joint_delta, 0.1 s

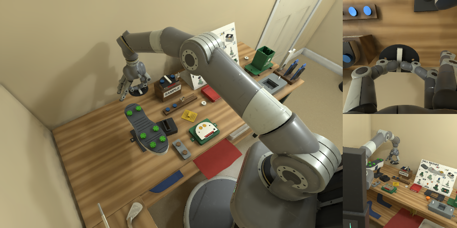R joints 20 66 7 49 -28 76 -94, 770 -219 143, 0 0 -100, 53 85 0, 4, tips 0 -16 158, 30 108 170, 0 11 160, -30 101 174. Torso joints 845. Base. Camera 271 315 875, 28 -52 -81, -88 -48 0

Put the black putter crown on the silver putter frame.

R501424481625541438654496t500507496i500497502m500490494r500496502 B500500500
